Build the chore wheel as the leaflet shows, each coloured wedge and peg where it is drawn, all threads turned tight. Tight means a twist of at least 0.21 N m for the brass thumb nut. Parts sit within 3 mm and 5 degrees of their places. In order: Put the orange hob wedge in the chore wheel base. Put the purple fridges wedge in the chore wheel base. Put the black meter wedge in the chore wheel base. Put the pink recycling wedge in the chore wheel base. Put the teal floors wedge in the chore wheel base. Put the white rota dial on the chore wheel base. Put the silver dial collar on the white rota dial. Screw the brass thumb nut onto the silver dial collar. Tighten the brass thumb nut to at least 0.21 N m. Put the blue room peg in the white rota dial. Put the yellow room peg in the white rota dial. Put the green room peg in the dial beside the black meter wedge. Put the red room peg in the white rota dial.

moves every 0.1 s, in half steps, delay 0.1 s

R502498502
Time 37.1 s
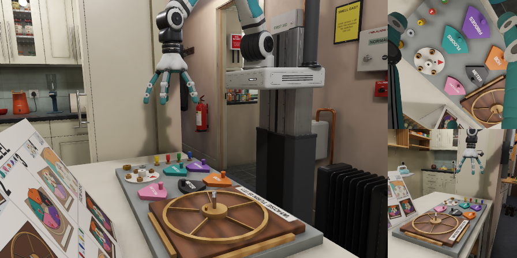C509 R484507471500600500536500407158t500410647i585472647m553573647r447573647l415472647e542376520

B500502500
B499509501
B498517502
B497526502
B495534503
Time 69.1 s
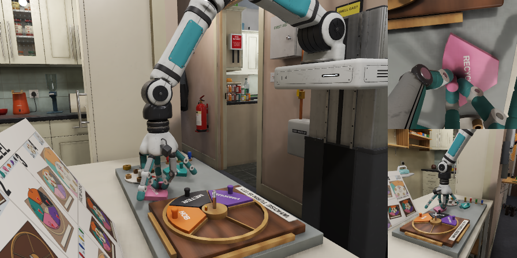C509 R477564422500600500419500558007t500488646i607465633m507509646r494509646l392465634e535420447

R502458502i494502504l506502505
R502426502i494502504l506502504
R508404498498502500500i494502504l506502504
R534408476498510500500i493502504l507502504
R566428450500520500500i493502504m493492494l507502504
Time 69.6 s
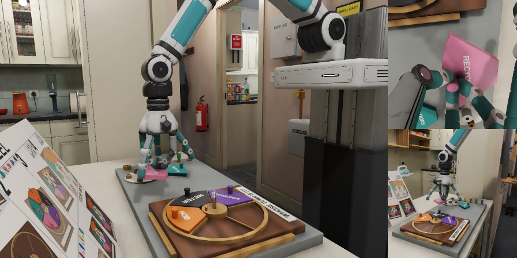C509 R479546421499600499420500560007t500488646i599468640m507509646r494509646l401468640e540409449

R590460430502528498500i493502504
R602486420500532498500i495502503l505502503
R606498416500534500500i495502503l504501502
R606498416500534500500
R606498418498534498500
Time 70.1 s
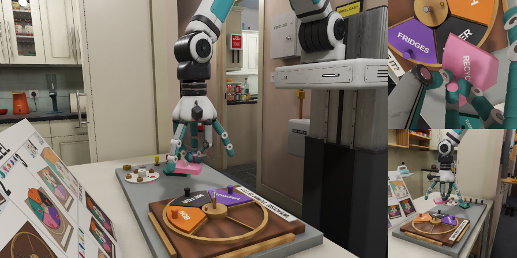C509 R505539400499600501440499580007t500488646i590471645m507509646r494509646l409470644e555397440

R606500420498534498500
R604506420500534500500
R594518426498530500500
R562544452498520498500
R528566480498510498500
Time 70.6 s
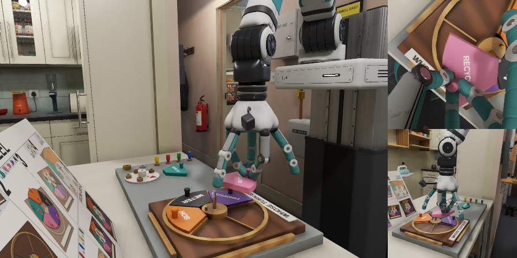C509 R532543379499600500466500594007t500488646i589471645m507509646r494509646l410470645e569396427

R508562496
R502542502
R502518504
hold
hold
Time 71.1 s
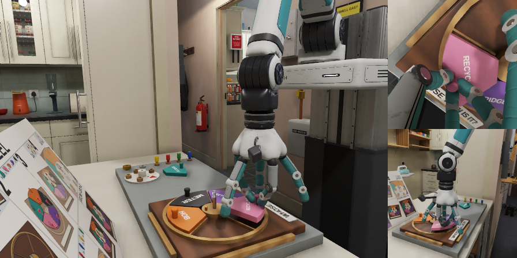C509 R534555377500600500469500595007t500488646i589471645m507509646r494509646l410470645e566405420

R500498502
R500498502500502500500
R500502504500504500500
R498506504500506500500
R498510504
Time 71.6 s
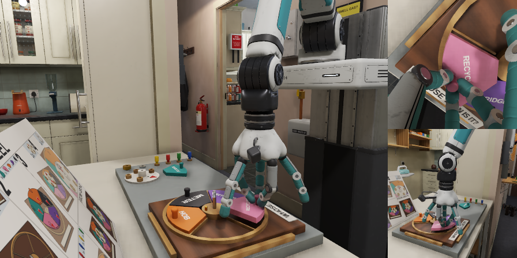C509 R534556377500600500471500596007t500488646i589471645m507509646r494509646l410470645e566405420

R500514504500502500500
R502514502
R502512502
R502508502
hold
